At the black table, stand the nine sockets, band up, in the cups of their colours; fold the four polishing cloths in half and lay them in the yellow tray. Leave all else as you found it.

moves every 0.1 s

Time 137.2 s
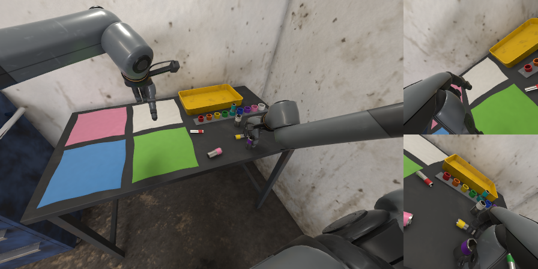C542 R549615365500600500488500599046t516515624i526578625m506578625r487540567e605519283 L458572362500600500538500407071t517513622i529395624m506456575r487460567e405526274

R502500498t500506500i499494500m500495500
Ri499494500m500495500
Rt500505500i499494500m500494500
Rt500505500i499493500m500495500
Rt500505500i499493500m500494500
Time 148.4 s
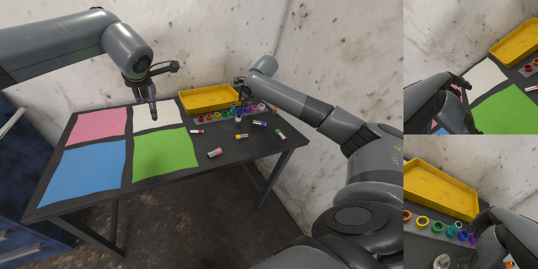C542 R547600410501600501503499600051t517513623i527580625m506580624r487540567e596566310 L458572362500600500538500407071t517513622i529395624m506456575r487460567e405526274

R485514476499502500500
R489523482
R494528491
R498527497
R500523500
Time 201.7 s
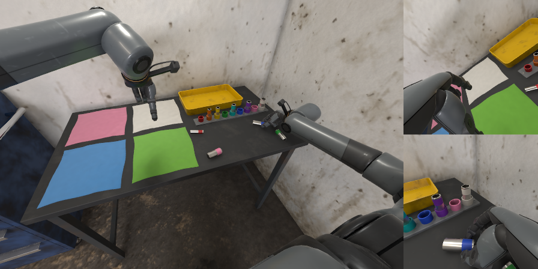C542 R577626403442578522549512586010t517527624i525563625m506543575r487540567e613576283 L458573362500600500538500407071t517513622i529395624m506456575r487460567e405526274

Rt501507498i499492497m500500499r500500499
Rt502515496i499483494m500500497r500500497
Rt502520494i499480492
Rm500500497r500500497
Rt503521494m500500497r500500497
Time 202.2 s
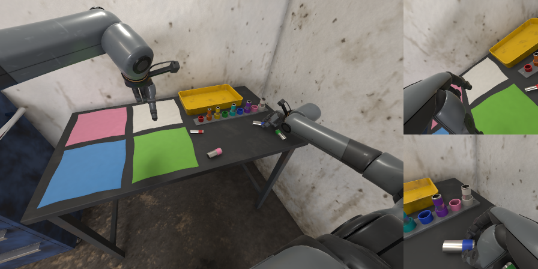C542 R577625403442578522549512586007t515528623i525560624m506544571r487540563e613576283 L458573362500600500538500407071t517513622i529395624m506456575r487460567e405526274

Rm500500497r500500497
Rt505520494m500500497r500500497
Ri498482493m500500497r500500497
hold
Rm500500497r500501498
R500497500
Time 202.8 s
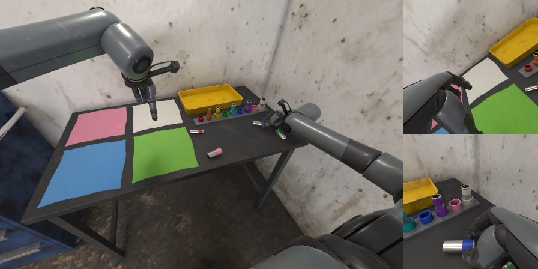C542 R577625403442578522549512586007t515529623i525560624m506544567r487540559e613576283 L458573362500600500538500407071t517513622i529395624m506456575r487460567e405526274

R499492500
R498483501m500501498r500501499
R497476501
R496476501500499496500
R495483502501497490500t506520494r500501499
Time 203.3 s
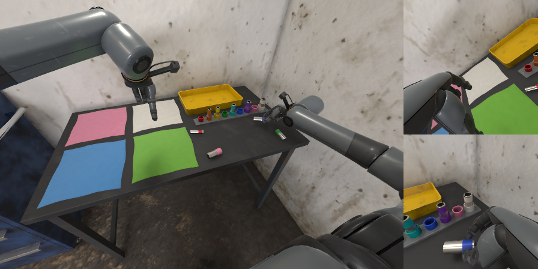C542 R576617404444580522549511586007t514529623i525560624m506545564r487542557e613572283 L458572362500600500538500407071t517513622i529395624m506456575r487460567e405526274

R494489503501495486500
R493492504501495484500
R491493504501495484500
R490493504502495484500
R490493504502495484500
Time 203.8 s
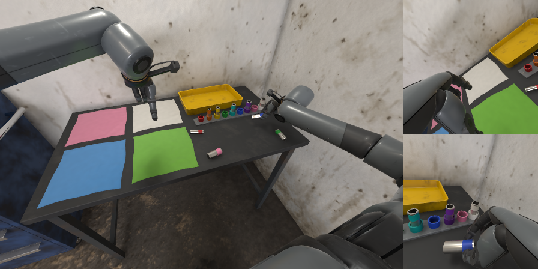C542 R573613406466592520542496591007t515529623i525560624m506545564r486543556e612567289 L458573362500600500538500407071t517513622i529395624m506456575r487460567e405526274

R491494504501496484500
R491494504501496484500
R491494504501495484500
R490494504502495483500t507520493
R490494503502495483500
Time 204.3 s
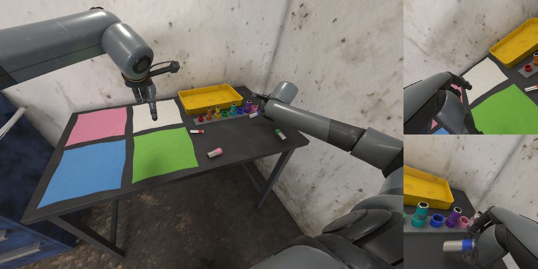C542 R569610408494598521531482593007t515529623i525560624m506545564r486543556e608567295 L458573362500600500538500407071t517513622i529395624m506456575r487460567e405526274

R490495503501495484500
R491495504501495485500
R491495504501495484500
R491495503501495484500
R490495503501495484500
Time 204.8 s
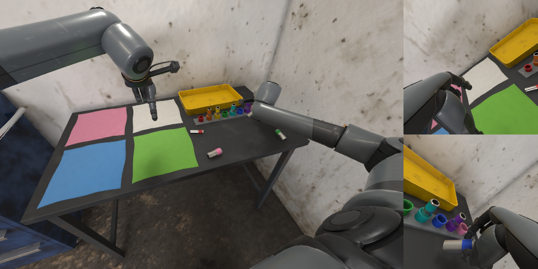C542 R565608410521595524515473595007t517529623i525560625m506545564r486543556e604568301 L458573362500600500538500407071t517513622i529395624m506456575r487460567e405526274

R491496504501495484500
R491496504501495484500
R491496503501496484500
R491496503502496484500
R491496504502495484500
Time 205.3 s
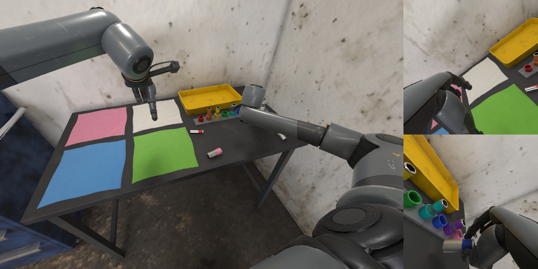C542 R561605413546584529498469595007t517529623i525560625m506545564r486543556e599570307 L458573362500600500538500407071t517513622i529395624m506456575r487460567e405526274

R492497504501495484500
R492497504501495484500
R492498504501495484500
R493498505501495484500
R491499510501496487500
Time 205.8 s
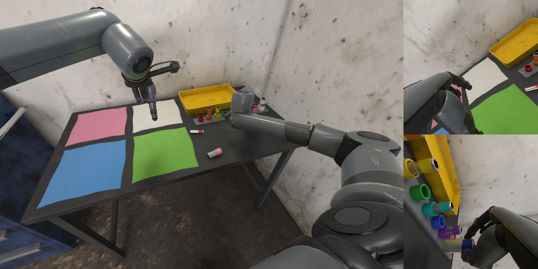C542 R557603415566566536479470593007t517529623i525561625m506545564r486543556e594572311 L458573362500600500538500407071t517513622i529395624m506456575r487460567e405526274

R488500518501498492500
R486501523500499496500e477505516
R487504525e477504515
R490504522e479505512
R493503517e484504508
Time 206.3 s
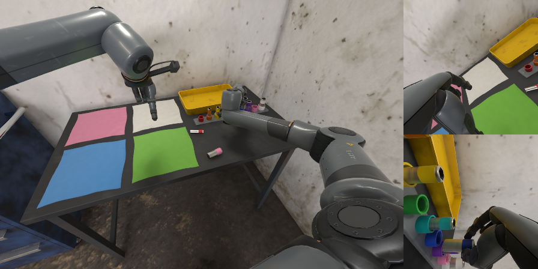C542 R551604427571560538475472593007t517529623i525561625m506545564r486543556e583575318 L458572362500600500538500407071t517513622i529395624m506456575r487460567e405526274

R496502510e490501505
Rt504519494i498480492
hold
hold
R500499500
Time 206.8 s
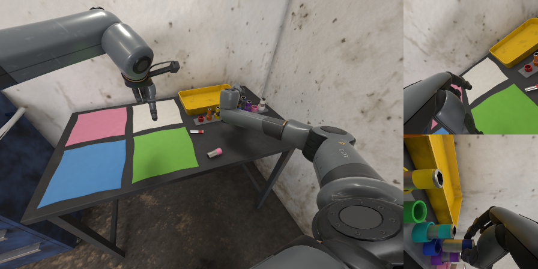C542 R550605430570560538475472592007t517529623i525560625m506545564r486543556e580575320 L458573362500600500538500407071t517513622i529395624m506456575r487460567e405526274

hold
R499500500499500500500
R498501499498500500500
R498502499497500500500
R498502500497500500500
R498501500497500500500
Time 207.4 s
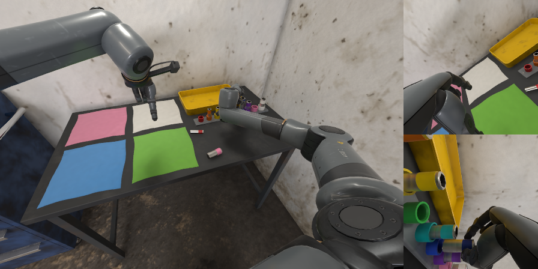C542 R549606430570561536475475593007t517529623i525560625m506545564r486543556e579575320 L458573362500600500538500407071t517513622i529395624m506456575r487460567e405526274

R499501500
R500502499499500500500
R500502499
R499502499
R499502500
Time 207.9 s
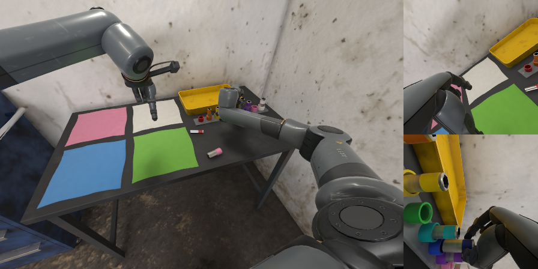C542 R549607430570562534475477594007t517529623i525560625m506545564r486543556e578576320 L458573362500600500538500407071t517513622i529395624m506456575r487460567e405526274

R500502500
hold
R500501499
R500502499
R500502500
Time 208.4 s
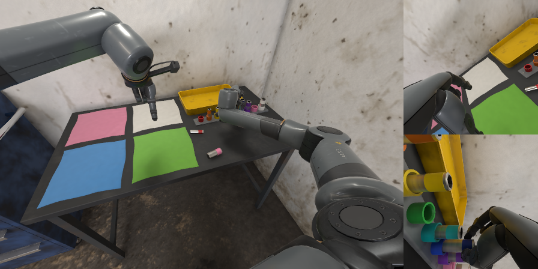C542 R549608430570562534475477594007t517529623i525560625m506545564r486543556e578576320 L458573362500600500538500407071t517513622i529395624m506456575r487460567e405526274

R500502500
R500503500
R500503500
R500503500
R500504500
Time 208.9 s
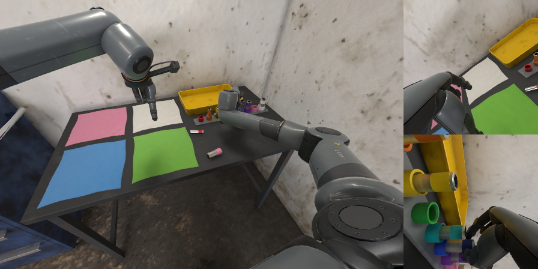C542 R549610430570562534474477594007t517529623i525560625m506545564r486543556e578577320 L458573362500600500538500407071t517513622i529395624m506456575r487460567e405526274

R500504499
R500504500
R500503500
R500503500
hold
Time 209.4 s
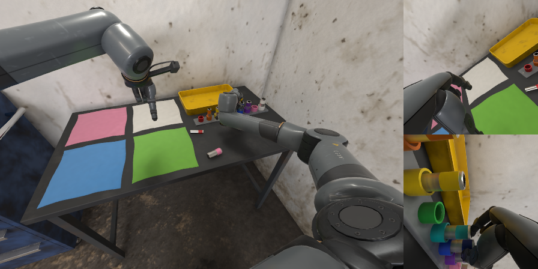C542 R549612430570562534475477594007t517529623i525560625m506545564r486543556e577578320 L458573362500600500538500407071t517513622i529395624m506456575r487460567e405526274

R500501500
hold
hold
hold
R500500499t502510498i499490497
Rt500499500i500499500
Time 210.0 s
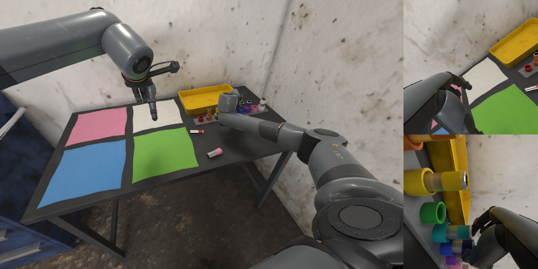C542 R549613430570562534474477594007t516529623i525560625m506545564r486543556e577578320 L458573362500600500538500407071t517513622i529395624m506456575r487460567e405526274

R500500500i500501500
Rt500499500i500502500
Rt500499500i500502500
Rt500498500i500502500
Rt501492500i501509500m500499504r500499504
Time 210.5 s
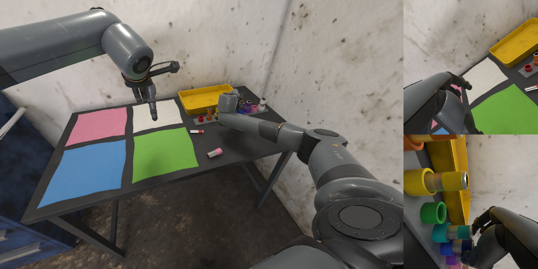C542 R549613430570562534474477594012t516526623i525563625m506545564r486543556e577578320 L458573362500600500538500407071t517513622i529395624m506456575r487460567e405526274

Rt501490500i501511500m500499507r500498506
Rt501493500m500499507r500498508
Rt500498500m500500506
Rm500500504r500500504
Rm500500503
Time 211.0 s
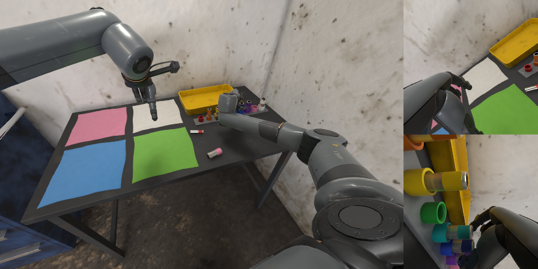C542 R549613430570562534474477594025t517518623i526574625m506543572r487540565e577578320 L458573362500600500538500407071t517513622i529395624m506456575r487460567e405526274

hold
Rr500500501
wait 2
R499496500
R499490499
R497482498
R496476497
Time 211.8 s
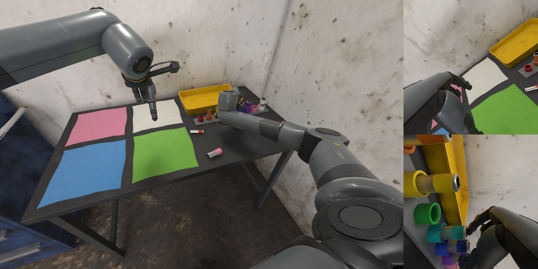C542 R548609429570562535474477594024t517518623i526574625m506543574r487540567e578577320 L458573362500600500538500407071t517513622i529395624m506456575r487460567e405526274

R494476492498500504500
R492483483495499510500
R490492476492498514500e519491492
R490497473492498515500
R489499472491498516500
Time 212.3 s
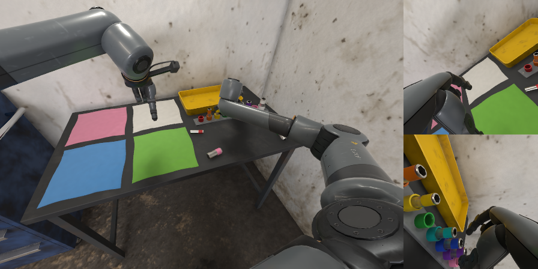C542 R543602420557577530476481595024t517518623i526574625m506543574r487540567e585573318 L458572362500600500538500407071t517513622i529395624m506456575r487460567e405526274

R488500472491498517500
R488500471491499517500
R489501471491498516500
R489501472491498516500
R489501472491498517500
